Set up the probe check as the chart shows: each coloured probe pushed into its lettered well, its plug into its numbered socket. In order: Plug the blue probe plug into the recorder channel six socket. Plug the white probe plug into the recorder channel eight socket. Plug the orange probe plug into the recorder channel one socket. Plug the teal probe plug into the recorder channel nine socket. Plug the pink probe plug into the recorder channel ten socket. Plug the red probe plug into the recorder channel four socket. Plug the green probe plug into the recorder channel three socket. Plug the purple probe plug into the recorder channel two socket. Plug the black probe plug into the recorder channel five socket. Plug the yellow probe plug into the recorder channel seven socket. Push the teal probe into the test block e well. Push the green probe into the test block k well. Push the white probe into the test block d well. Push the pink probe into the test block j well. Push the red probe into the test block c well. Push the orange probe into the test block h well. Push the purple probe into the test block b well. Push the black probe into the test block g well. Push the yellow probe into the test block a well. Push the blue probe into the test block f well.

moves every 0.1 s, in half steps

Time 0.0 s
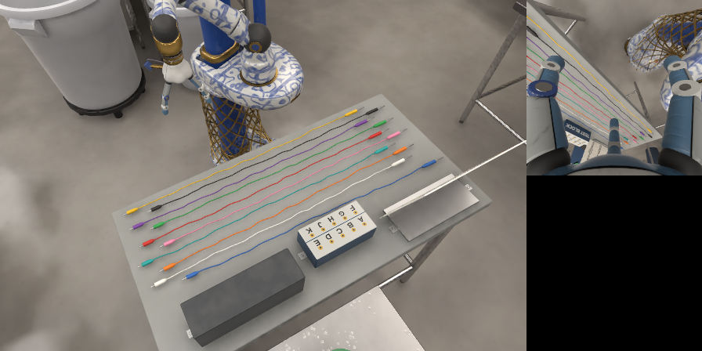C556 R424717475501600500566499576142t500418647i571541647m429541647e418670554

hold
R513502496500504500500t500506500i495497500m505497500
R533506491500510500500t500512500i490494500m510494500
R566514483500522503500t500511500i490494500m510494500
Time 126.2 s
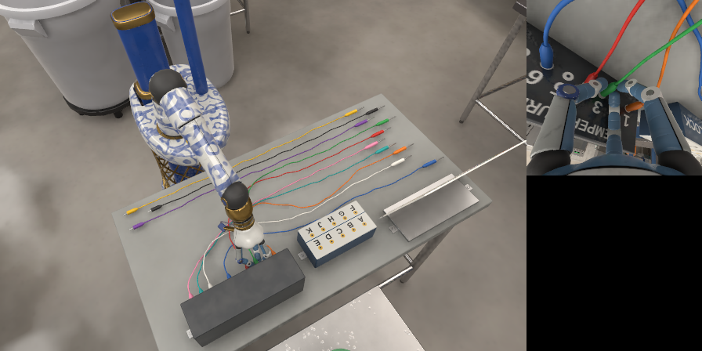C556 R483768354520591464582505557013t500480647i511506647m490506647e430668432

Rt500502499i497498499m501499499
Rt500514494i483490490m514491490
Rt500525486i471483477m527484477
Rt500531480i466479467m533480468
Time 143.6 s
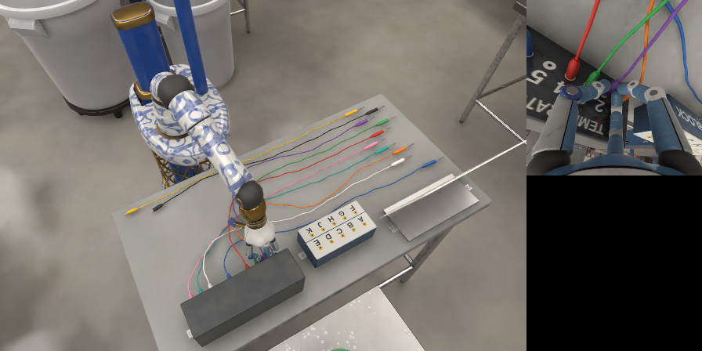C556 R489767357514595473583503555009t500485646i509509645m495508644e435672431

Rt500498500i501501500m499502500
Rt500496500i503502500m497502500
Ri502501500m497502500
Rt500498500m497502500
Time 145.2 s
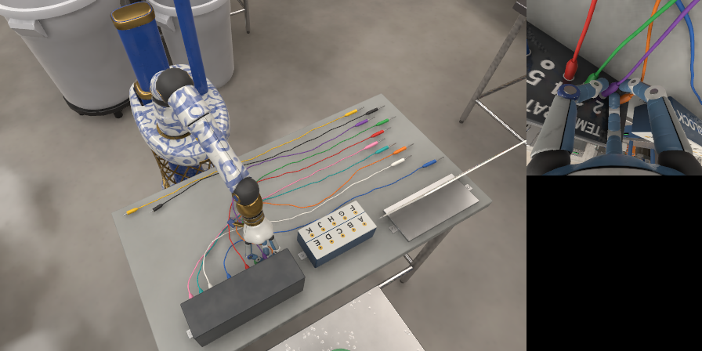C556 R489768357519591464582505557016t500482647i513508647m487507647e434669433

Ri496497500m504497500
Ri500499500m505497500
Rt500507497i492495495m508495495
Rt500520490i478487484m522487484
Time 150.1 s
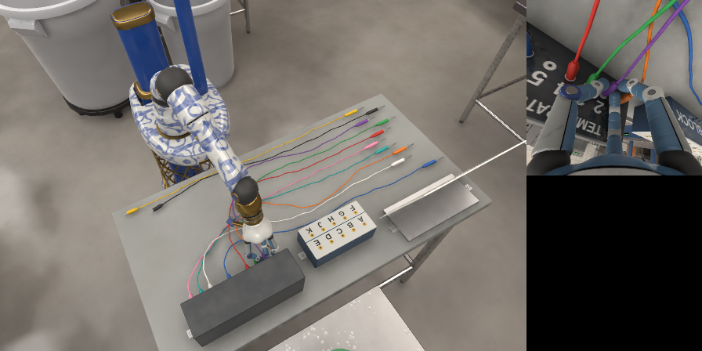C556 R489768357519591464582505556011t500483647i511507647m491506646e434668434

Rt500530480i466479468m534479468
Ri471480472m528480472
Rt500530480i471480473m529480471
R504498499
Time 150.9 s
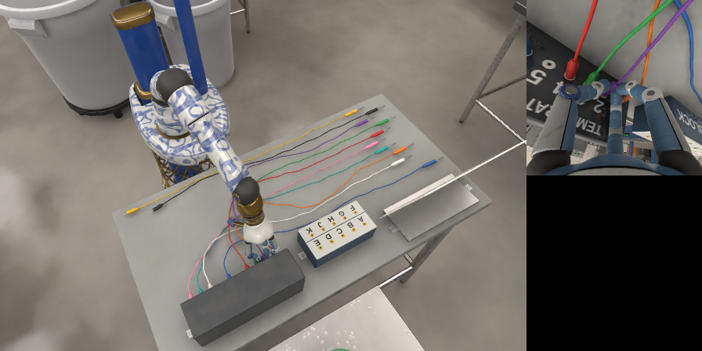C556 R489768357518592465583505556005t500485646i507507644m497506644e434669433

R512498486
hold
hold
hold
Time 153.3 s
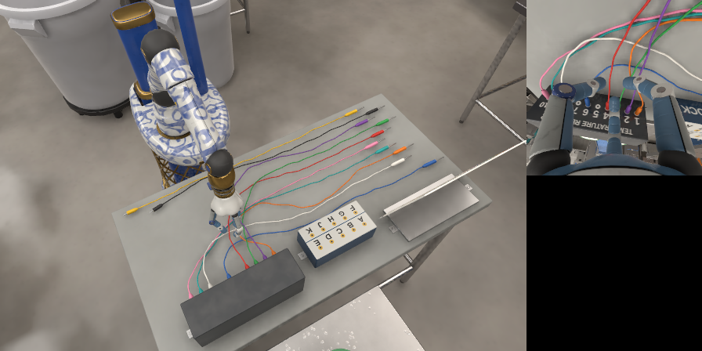C556 R464759375505596471599499511029t500477646i520512646m481512646e425652451

R403498546520554501500
R405498547517552501500
R402498547517552501500
R393498553518550502500
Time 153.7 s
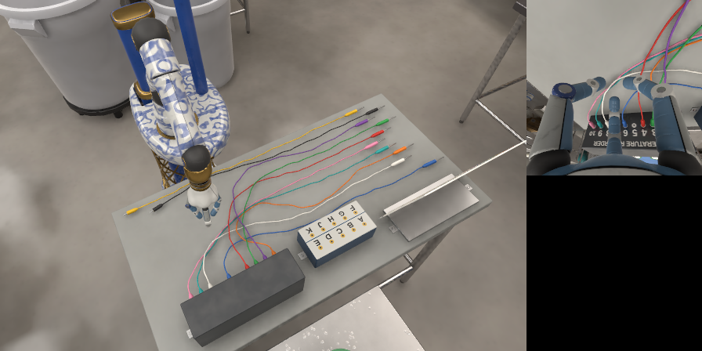C556 R441758387496599484595498469030t500477646i520512646m481512646e420648457

R386498557518548499500
R382498558517548501500
R380498559517548501500
R385498558517548501500
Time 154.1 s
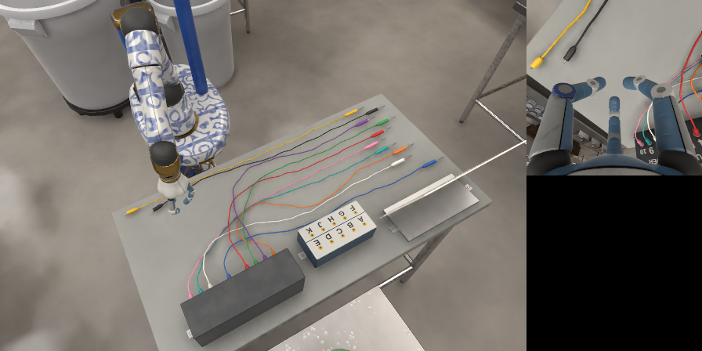C556 R417758400494600497579503439030t500477646i520512646m481512646e412645464

R388500555517546501500
R406506543514536501500
R431516526510526502500
R457528507507516502500
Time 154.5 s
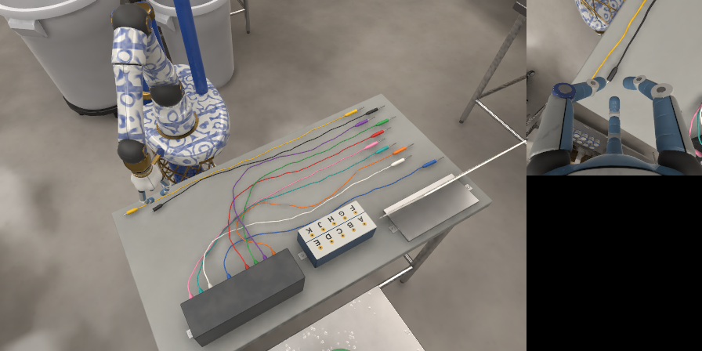C556 R399759408496600507562508422030t500477646i520512646m481512646e408644465

R475532493
R488522492
hold
hold
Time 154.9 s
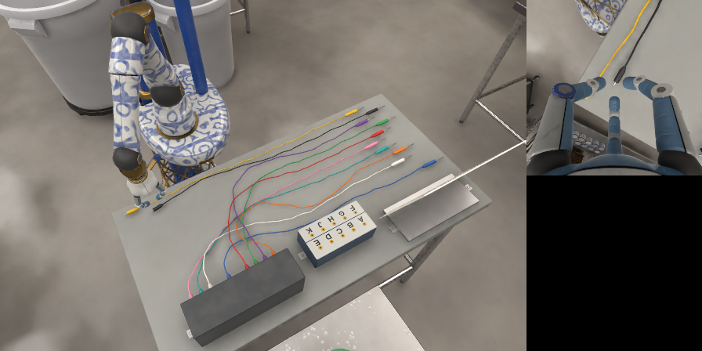C556 R394764408495599509558510419030t500477646i520512646m481512646e407646460

hold
R509518497500490500500
R514536498500480500500
R517546498500474500500
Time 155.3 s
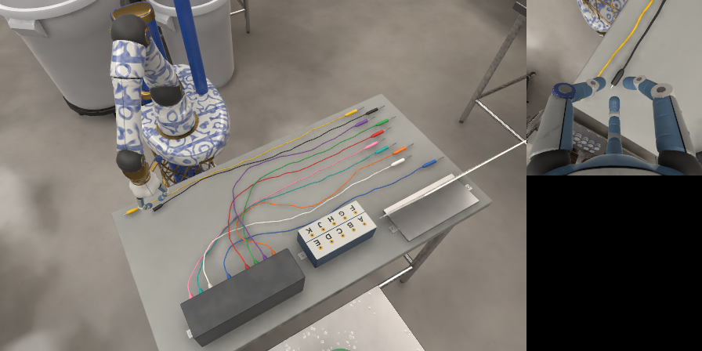C556 R396768408495599509563510423030t500477646i520512646m481512646e408647457

R513544499500476500500
R508540500e512514472
R503534500t500502500i498499500m501499500
R501524501t500504499i495497498m505496498
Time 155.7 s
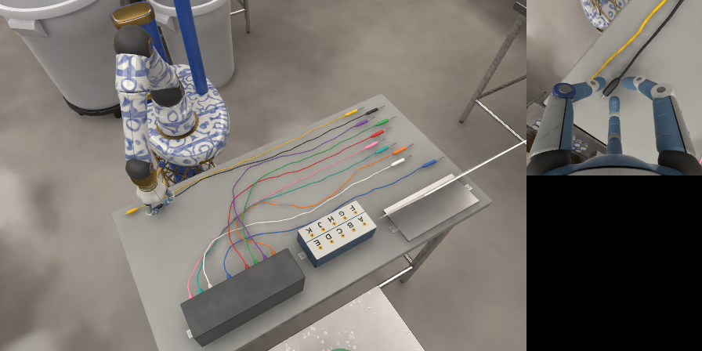C556 R398777408493599509571511430029t500478646i520512646m481512646e410650451

R499514501t500501500i499499500m501499500
R499510501t500504501i497498501m503498501
R499506501500498500500t500503501m502499501
Rt500504500i497498501m503499501
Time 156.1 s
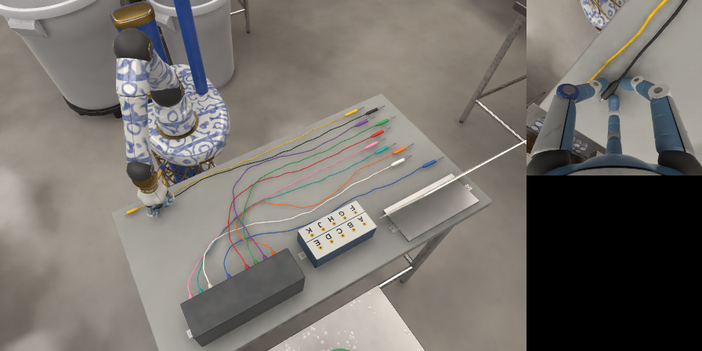C556 R398779408494599508571510431021t500482647i516509647m484509646e410651449

R499506501500500500500t500506500i496498500m504498501
Ri496498500
Rt500500499i496498500m499501500
Rt500507496i493496496m507496496
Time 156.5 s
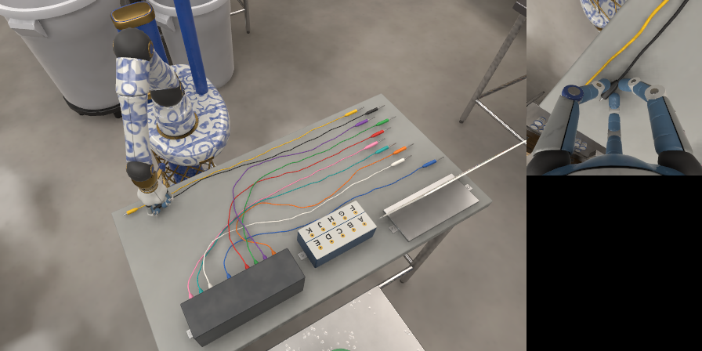C556 R398778408494600508571510431015t500484648i513508647m487508647e410651449

Rt500516491i482489488m518489488
R499504501t500525485i474484479m528484479
Rt500525485i476484481m523484482
Rt500525485i480483483m518483484
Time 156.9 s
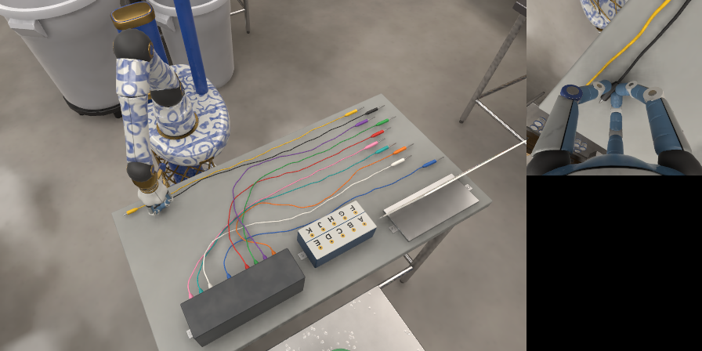C556 R398779408494599508571510431006t500487645i507507643m495508643e410651449

Ri481483483m517482484
Ri481482483
Rt500523486i482482483m516481484
R501488499500496500500
R506462495497488500500
R525452485496474498500
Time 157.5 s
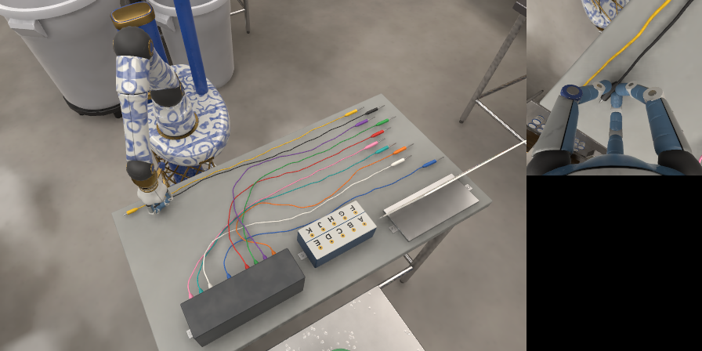C556 R398776407493600507574510433005t500487645i506507643m495507643e410649452

R549460471494460497500t500524485i483481484m515480484
R572478455492450497500
R588488442492444497500
R596494441492442497500
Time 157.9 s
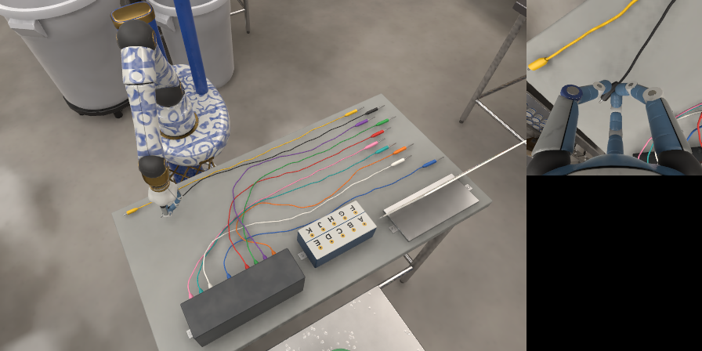C556 R412770399494600500592506462005t500487645i506507643m495507643e412648454

R597496440490442495500i484481485m514480485
R597496440490442495500
R596496438490442495500
R599498439490442495500i485480485m513479485
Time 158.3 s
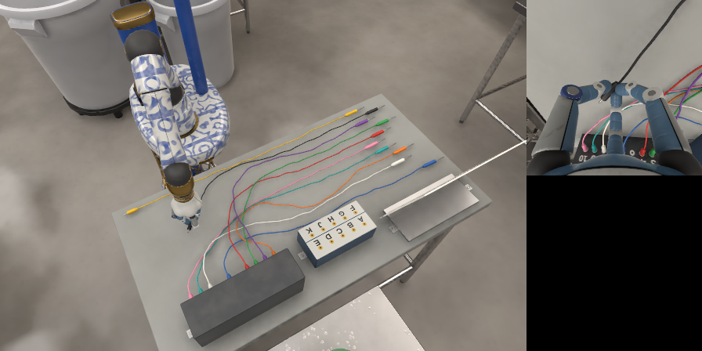C556 R432769385497600492600503503005t500487645i506507643m494507643e417652448

R599498439489442494500
R593498441489444494500
R583498442490446495500
R568502447492454497500i486480486m512479486
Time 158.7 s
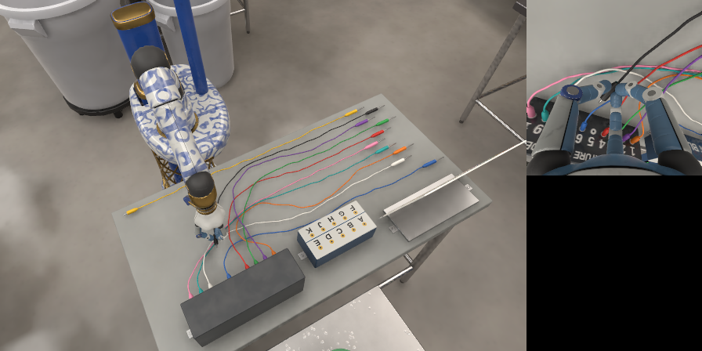C556 R452768373504599486590502543005t500486645i506507643m494507643e421658440

R548506452493466495500
R530508464496480496500
R514504479t500525484i487480486m511478486
hold
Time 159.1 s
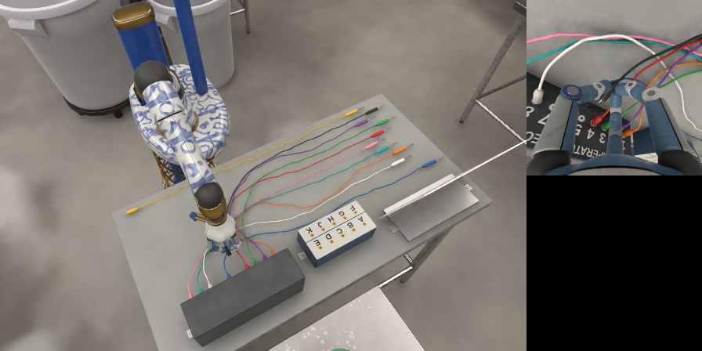C556 R459770365508598485582502557005t500486645i506507644m494507643e422664434

hold
R499498499i488480486m510478486
hold
hold
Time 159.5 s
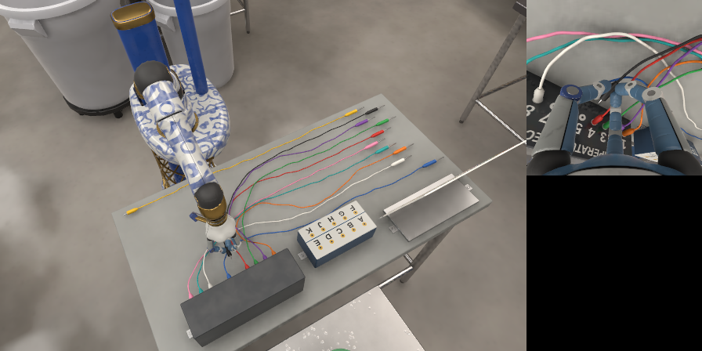C556 R460769365509598484582502557005t500486645i506506644m494506643e422663434

Ri489480487m509478487
R500500500
R506500489
R517500468500498500500i490479487
R525500450499496501500
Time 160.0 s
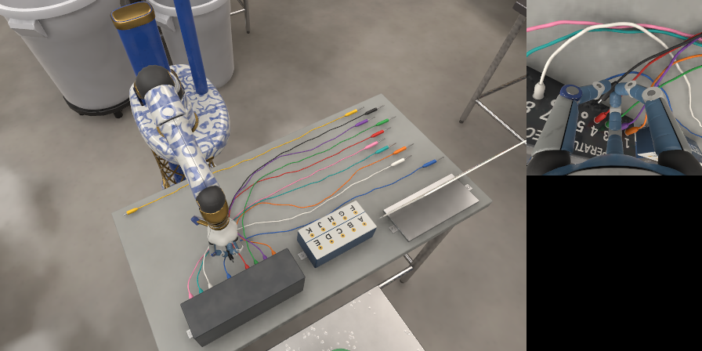C556 R461769362509598484582502557005t500486646i507506644m494506643e422666432

R528502444
R526500449500498500500
R521498458
R517500468
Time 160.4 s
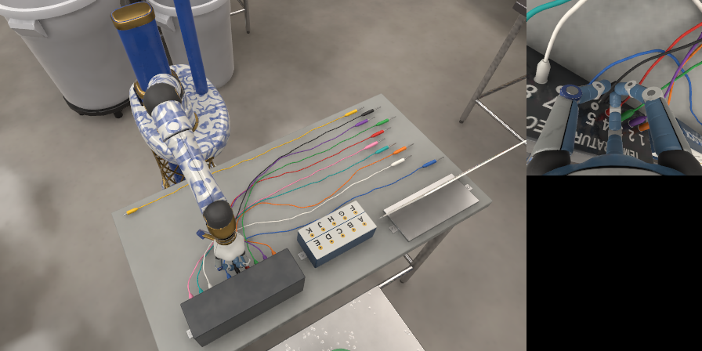C556 R466769351509598485581502559005t500486646i507506644m494506643e426674425

R512502481t500526483i490479487m508479488
R508502488497500500500
R505498490496500498500
hold
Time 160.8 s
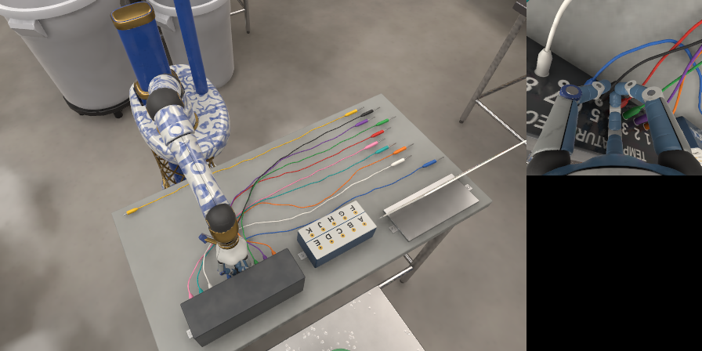C556 R468769348509598483581503559005t500486646i507506644m494505643e427677424

hold
hold
R501492499496500498500
R501488499494500497500t500531478i485477482m513477484
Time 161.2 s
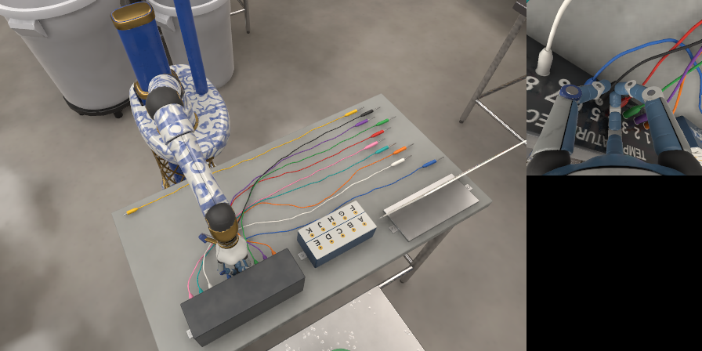C556 R468769348510598482581503559005t500485646i507505644m494506643e427676424

R500486497493500495500t500533476i484476481m514476482
R502488496490500495500t500532477
R503490494490500495500
R505492493m513475482
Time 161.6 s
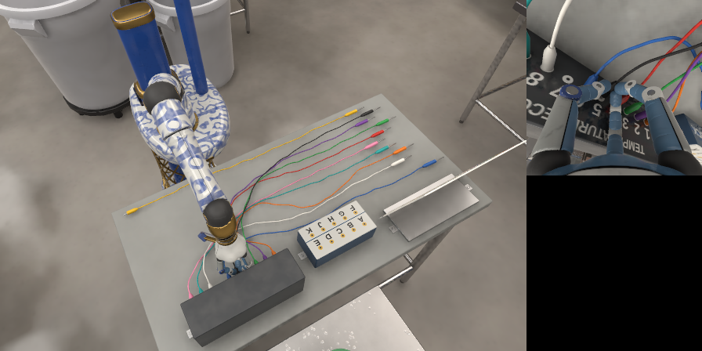C556 R468768347512597478581504559005t500486645i507505644m495506644e426674426

R505494490
R506496492496500498500
hold
R501496499
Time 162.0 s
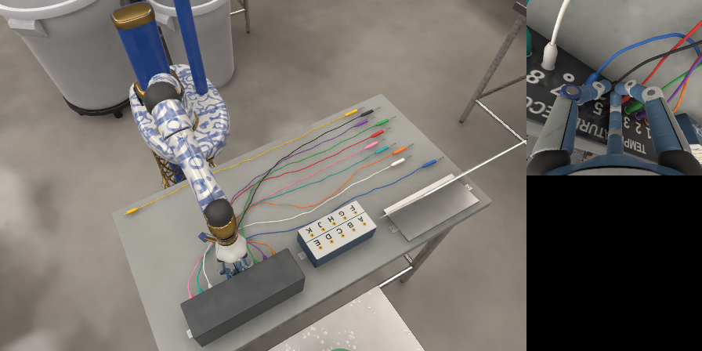C556 R469767347512596477581504559005t500486645i507505644m495506644e426674426

R501496499497500497500t500531478i485476482m512474482
hold
hold
R501498499t500525485i486483486m512481486
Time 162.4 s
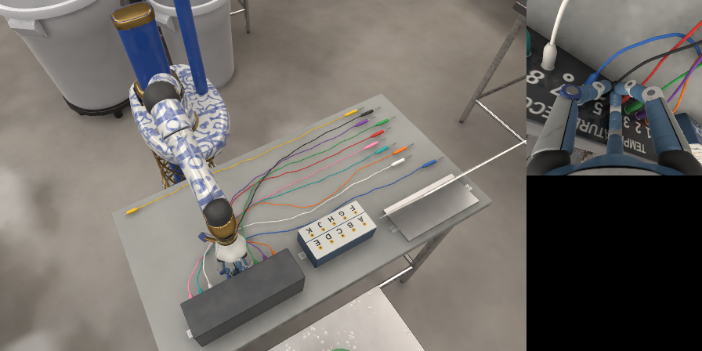C556 R469768347513596476581504558005t500486645i507505644m495506644e426673426

Rt500509496i495494497m504494497
Rt500499500i501500500m499500500
Rt500499500i501500500m499501500
Rt500498500i502500500m498501500
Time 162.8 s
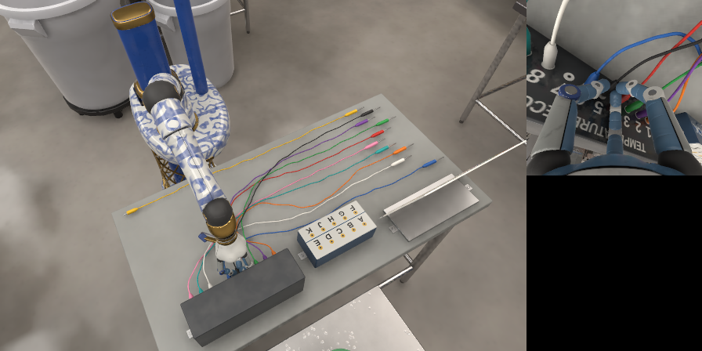C556 R469767347513596476581504558009t500484646i509507645m493507644e426673426

R500500500t500498500i502500500m498502500
Rt500497499i503501499m497502500
hold
hold
R500500500499500499500t500501500i501500500
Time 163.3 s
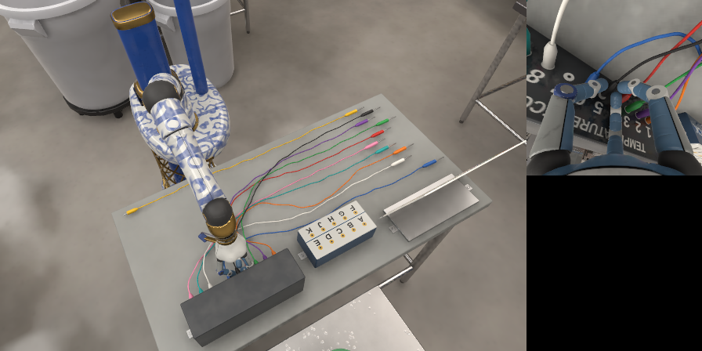C556 R469767347513596475581504559014t500481645i511508644m492509644e425673426

R500504500488502492500t500502500
R500508503476504486500
R498506504482504489500m499500500
Rt500501500
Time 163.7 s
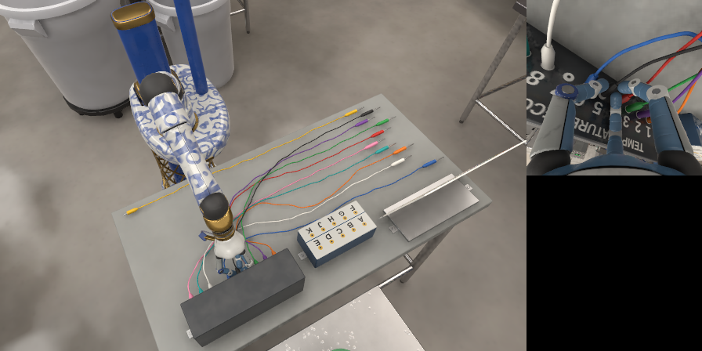C556 R469768347519592464582505556014t500482645i512508644m491509644e424669429

hold
Rt500497501i506502503m497499502
Rm499498502
Rt500497501
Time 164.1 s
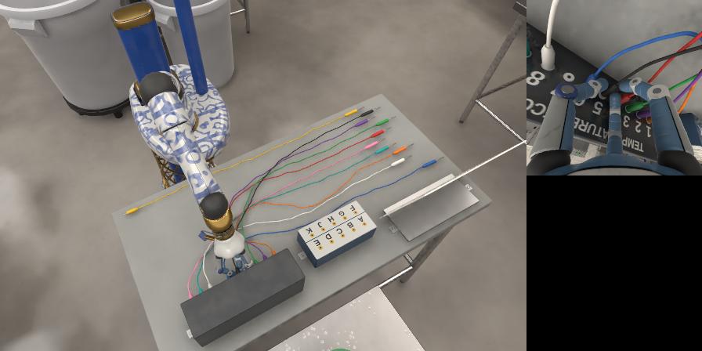C556 R469768347519591464582505556018t500481646i515509646m488508646e424669429

Rt500498501m502497501
Rm503497500
Rm504497500
Rt500504498i493496497m506496496
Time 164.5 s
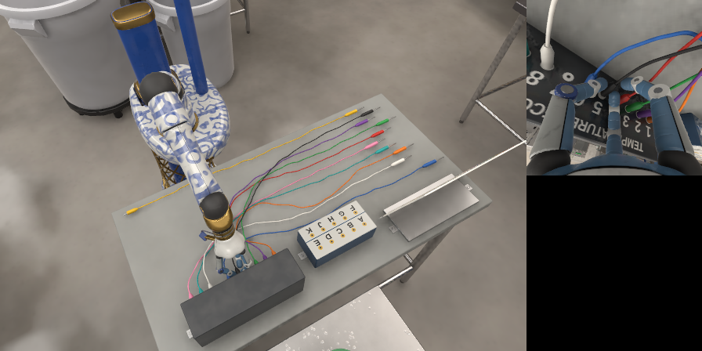C556 R469768347519591464582505556018t500480646i517510646m490506647e424669430

Rt500517492i479488487m520488485
Rt500527485i468481475m531482472
Rt500528483i471483475m530481470
Ri474484478m528481472
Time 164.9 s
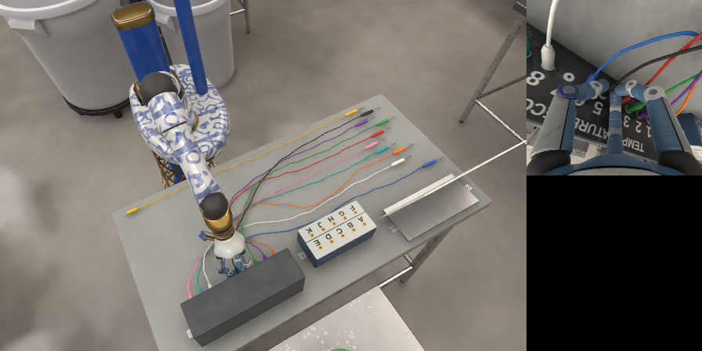C556 R469768347519591464583505556005t500483645i507505641m496505643e424669429

R503498500
R504496499
R509496495
R510496490
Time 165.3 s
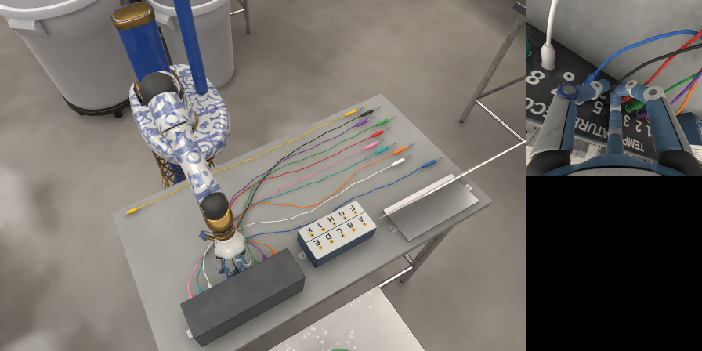C556 R469768347519592465583505556004t500484645i507505642m497505643e424669429

R512496486
R512496483
hold
hold
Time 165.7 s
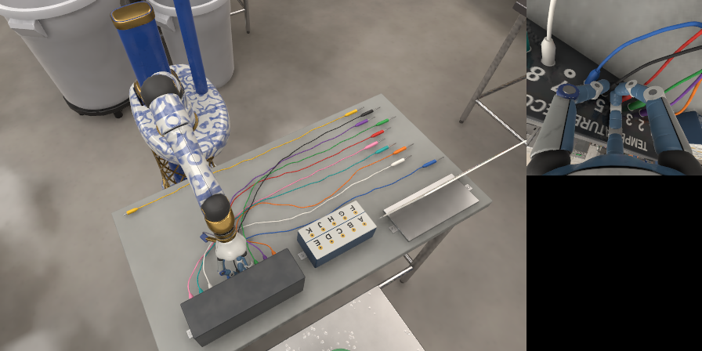C556 R470768345518592465583505556004t500484644i507505642m498505643e425670428

hold
hold
R503500497496498498500t500514493i486491490m515489488
R499498501t500501500i499500500m501500500
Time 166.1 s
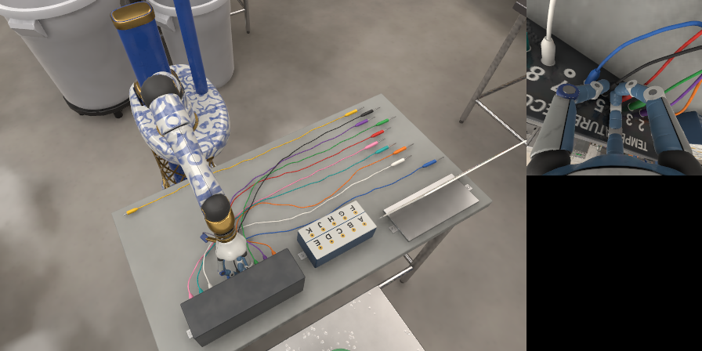C556 R470768345519592464583505556005t500484645i507506642m497505643e425670429

R497498506t500499500i501500500m499500500
R494500508499500499500t500499500i501500500m499501500
R494500505499500499500t500499499
R497500503
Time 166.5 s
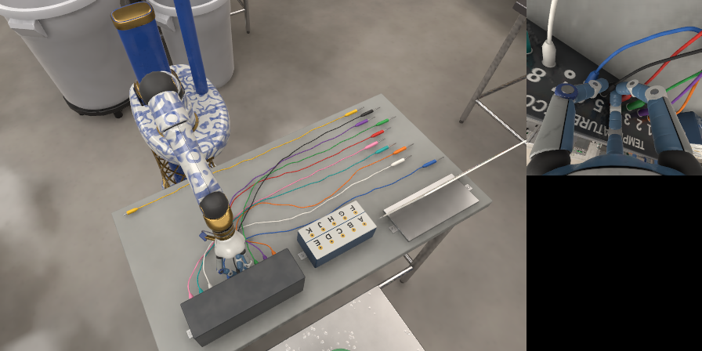C556 R469768346520591463583505556009t500481645i509507643m494506645e424668430

Rm501500498
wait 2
Ri502501501m498501501
R497496503t500499501i505502502m491503502
R488478517501504499500t500500501i507503503m490503502
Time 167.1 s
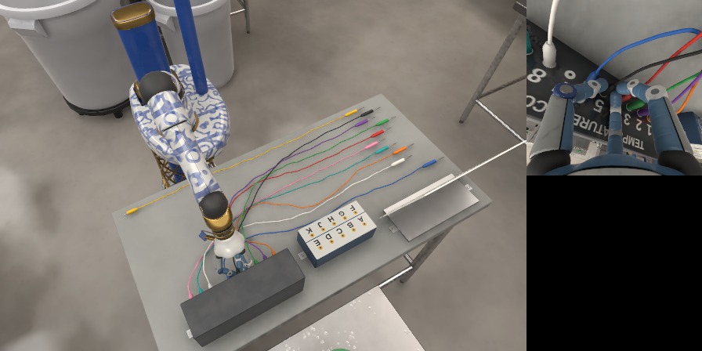C556 R469767346520591463583505556012t500481645i510507643m492507644e424668430

R476460533503512500500t500500502
R454456551508524500500t500500501i504502502m495502501
R435464560513538499500t500497501i505502501m495502501
R416478559516546499500i504502501
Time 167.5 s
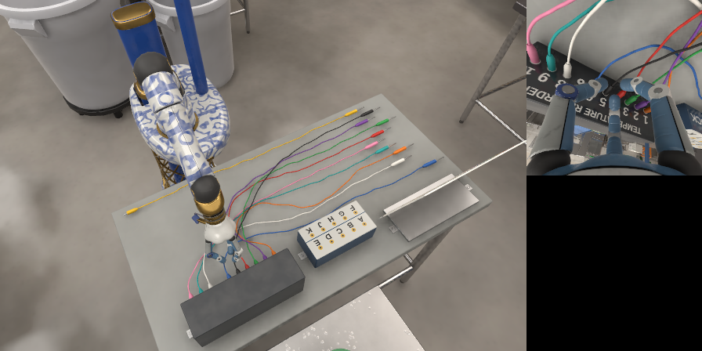C556 R460760356515592464591502542023t500480646i516510646m484510646e421659440

R407490559517552501500t500497500
R406498557520554501500m498501501
R406498557520554501500
R403498557520554501500
